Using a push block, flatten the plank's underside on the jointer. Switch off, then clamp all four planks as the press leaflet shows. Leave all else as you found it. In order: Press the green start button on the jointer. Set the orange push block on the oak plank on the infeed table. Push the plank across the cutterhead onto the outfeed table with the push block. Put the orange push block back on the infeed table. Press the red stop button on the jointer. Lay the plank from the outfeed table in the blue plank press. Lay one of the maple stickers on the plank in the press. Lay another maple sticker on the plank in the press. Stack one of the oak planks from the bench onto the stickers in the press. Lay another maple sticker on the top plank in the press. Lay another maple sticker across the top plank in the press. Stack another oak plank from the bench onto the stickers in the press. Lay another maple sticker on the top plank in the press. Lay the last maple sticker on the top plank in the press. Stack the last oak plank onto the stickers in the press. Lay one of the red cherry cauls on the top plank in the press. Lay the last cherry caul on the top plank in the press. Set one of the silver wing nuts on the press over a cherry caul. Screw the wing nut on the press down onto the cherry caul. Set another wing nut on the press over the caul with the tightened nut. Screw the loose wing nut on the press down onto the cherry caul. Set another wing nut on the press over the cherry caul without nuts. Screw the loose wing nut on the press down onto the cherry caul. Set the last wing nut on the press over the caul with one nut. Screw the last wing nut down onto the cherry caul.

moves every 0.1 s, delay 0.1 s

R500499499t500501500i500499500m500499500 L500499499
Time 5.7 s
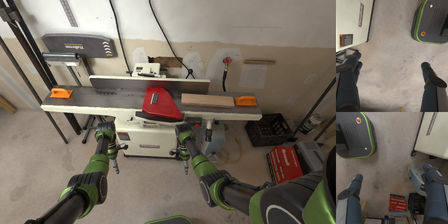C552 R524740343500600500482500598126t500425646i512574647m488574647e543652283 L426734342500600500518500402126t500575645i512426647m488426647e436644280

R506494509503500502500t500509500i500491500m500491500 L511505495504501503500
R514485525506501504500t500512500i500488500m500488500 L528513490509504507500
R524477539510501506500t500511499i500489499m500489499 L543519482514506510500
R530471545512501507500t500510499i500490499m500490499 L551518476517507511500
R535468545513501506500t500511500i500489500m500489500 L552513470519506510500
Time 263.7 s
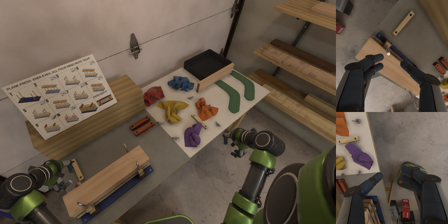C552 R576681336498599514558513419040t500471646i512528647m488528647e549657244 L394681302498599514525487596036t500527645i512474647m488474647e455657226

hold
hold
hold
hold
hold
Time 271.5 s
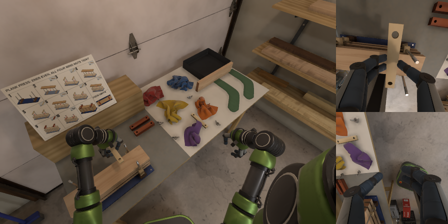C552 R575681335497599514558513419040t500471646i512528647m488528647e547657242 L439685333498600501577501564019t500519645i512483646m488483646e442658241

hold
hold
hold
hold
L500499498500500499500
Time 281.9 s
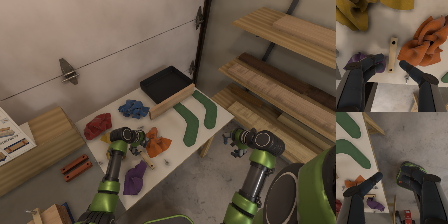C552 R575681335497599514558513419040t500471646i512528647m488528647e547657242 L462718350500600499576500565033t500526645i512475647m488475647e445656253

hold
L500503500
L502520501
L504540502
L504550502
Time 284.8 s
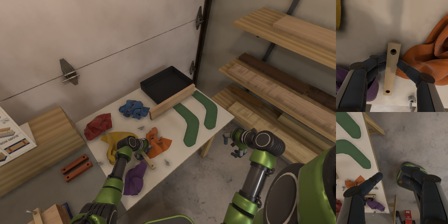C552 R575681335497599514558513419040t500471646i512528647m488528647e547657242 L464739351500600500577500564019t500518645i512482646m488482646e445654259

L494435510501506499500
L486430512501507499500
L476431513501508500500
L468433513500508500500
L461436512499507500500
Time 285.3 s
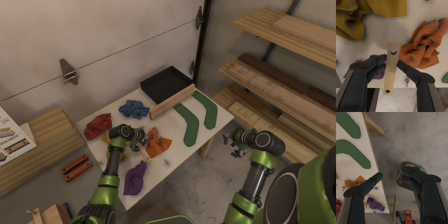C552 R575681335497599514558513419040t500471646i512528647m488528647e546657242 L458713356501600502582498557019t500518645i512482646m488482646e443654259

L455439511499507500500
L451442509499507501500
L448443507499508501500
L447445505499508501500
L448449503499508501500
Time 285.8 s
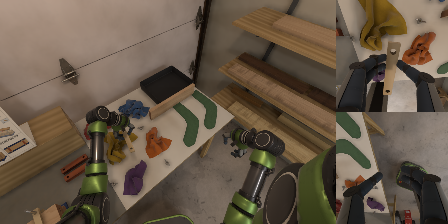C552 R575681335497599514558513419040t500471646i512528647m488528647e547657242 L437688360501600501588499547019t500518645i512482646m488482646e438651267

L462463501499506501500
L478479500
hold
hold
hold
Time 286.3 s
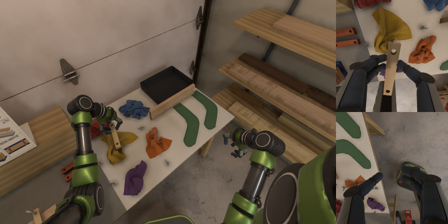C552 R575681335497599514558513419040t500471646i512528647m488528647e547657242 L430681361500600500590500543019t500518645i512482646m488482646e434648272

hold
B499501500
B496505501
B490513504
B483523507
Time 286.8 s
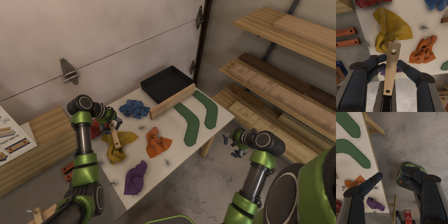C552 R574682334497599513558513419040t500471646i512528647m488528647e545657241 L429681360500600499590501543019t500518645i512482646m488482646e432648271

B476532510
B470539512
B465544514
B462549515
B460552515
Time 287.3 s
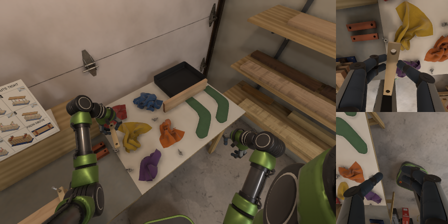C552 R575681334497599514558513419040t500471646i512528647m488528647e547657242 L430681360500600500590500543019t500518645i512482646m488482646e434649272

R501500500 B460552516
B460550516
B462548515
B466545513
B471539512
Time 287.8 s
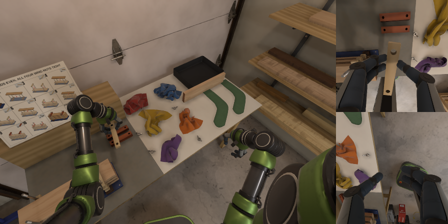C552 R575681335498599514558513419040t500471646i512528647m488528647e547657243 L430681361500600500590500543019t500518645i512482646m488482646e434648273

B476531510
B482522507
B490513504
B496506502
B496507502
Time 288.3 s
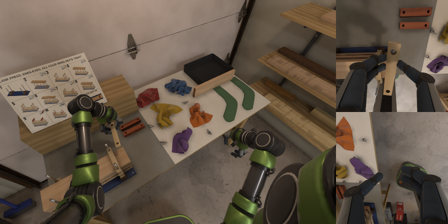C552 R576681336498599514558513419040t500471646i512528647m488528647e548657244 L431681362500600500590500543019t500518645i512482646m488482646e435648274

L501500501 B491516504
B484527507
B479537510
B474545513
B470551514
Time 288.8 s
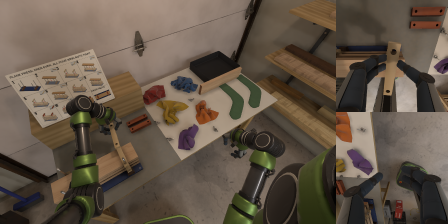C552 R574681334497599514558513419040t500471646i512528647m488528647e548657243 L429681360500600500590500544019t500518645i512482646m488482646e436649274

B468555515
B467556516
B467556516
B468554515
B470551514
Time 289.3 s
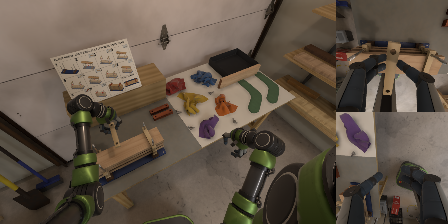C552 R575681335497599514558513419040t500471646i512528647m488528647e547657242 L430681361500600500590500543019t500518645i512482646m488482646e434648272

B473546513
B478539512
B483530509
B488520506
B494510502
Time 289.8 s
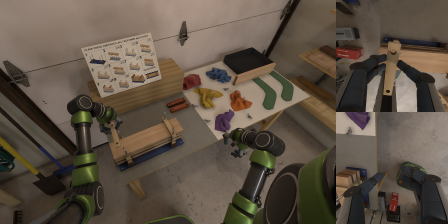C552 R576681336498599514558513419040t500471646i512528647m488528647e549657244 L431681362500600500590500543019t500518645i512482646m488482646e436648274

hold
hold
hold
hold
hold
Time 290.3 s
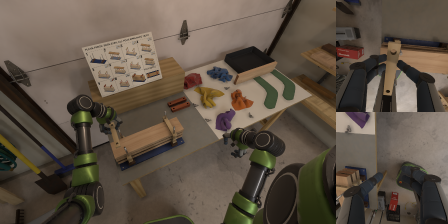C552 R575681335497599514558513419040t500471646i512528647m488528647e546657241 L429681360500600500590500543019t500518645i512482646m488482646e433648272

hold
hold
hold
hold
L498502498
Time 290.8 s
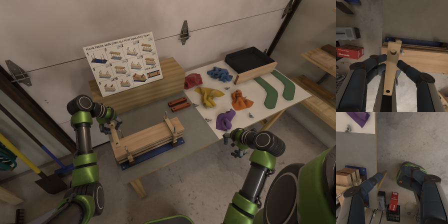C552 R575681335497599514558513419040t500471646i512528647m488528647e547657242 L430681361500600500590500543019t500518645i512482646m488482646e434648272

L495504496500501500500
L494504496
hold
hold
hold
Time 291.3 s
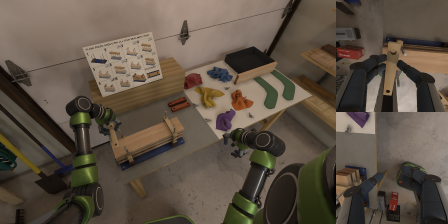C552 R575681335497599514558513419040t500471646i512528647m488528647e547657242 L428683360500600500590500543019t500518645i512482646m488482646e433649272

hold
L509500499500499500500
L517502498500498500500
L524503498501497500500
L525503498501497500500
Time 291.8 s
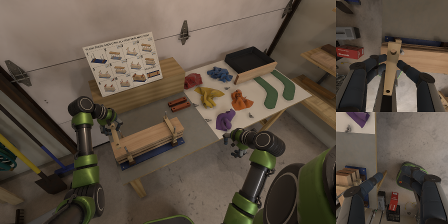C552 R575681335497599514558513419040t500471646i512528647m488528647e547657242 L433683360500600500589500545019t500518645i512482646m488482646e435649271

L519505499
L510507499
L504510499
L501511499
L500511499
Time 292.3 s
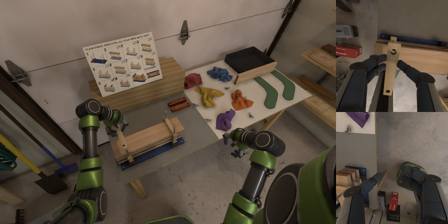C552 R575681335497599514558513419040t500471646i512528647m488528647e547657242 L437686360500600500589500546019t500518645i512482646m488482646e437650269

L500510498
L500508498
hold
hold
hold
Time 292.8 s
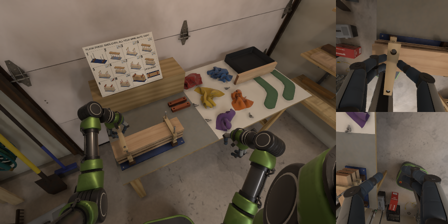C552 R575681335497599514558513419040t500471646i512528647m488528647e546657242 L437689360500600500589500546019t500518645i512482646m488482646e437650268

hold
L499513499
L499527499
L499538499
L499541499
L500536498
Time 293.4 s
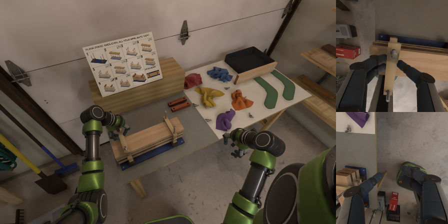C552 R575681335497599514558513419040t500471646i512528647m488528647e546657242 L437699360500600500589500546019t500518645i512482646m488482646e437651267

L500528498
L500517498
hold
hold
hold
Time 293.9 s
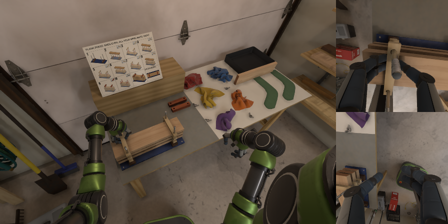C552 R575681335497599514558513419040t500471646i512528647m488528647e547657242 L437706360500600500589500546019t500518645i512482646m488482646e437651267

hold
Lt500490497i500508498m500508498
Lt500497499i500503499m500503499
Lt500501500i500499500m500499500
Lt500502500i500498500m500498500
Lt500503500i500497500m500497500
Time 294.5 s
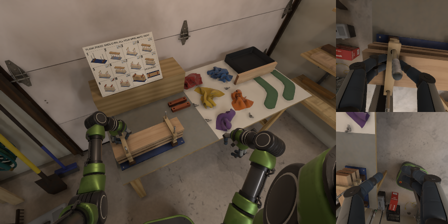C552 R575681335497599514558513419040t500471646i512528647m488528647e547657242 L437706360500600500589500546023t500520645i512481647m488480647e437651267

Lt500504500i500496500m500496500
L500500499t500506500i500494500m500495500
Lm500496500
Lm500497500
hold
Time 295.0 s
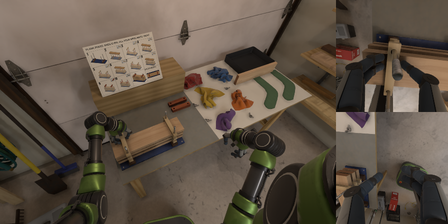C552 R575681335497599514558513419040t500471646i512528647m488528647e547657242 L437706360500600500589500546035t500527645i512475647m488474646e437651267

Lm500498500
Lm500498500
L500497499
L500482499
L500464499
L500450499m500501500
L500444499
L500443499
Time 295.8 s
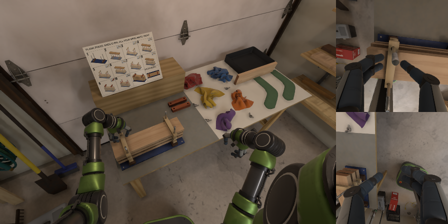C552 R575681335497599514558513419040t500471646i512528647m488528647e547657242 L437696360500600501589500546036t500527645i512474647m488474647e437651268

L500445499
L500460499
L500477498
hold
hold
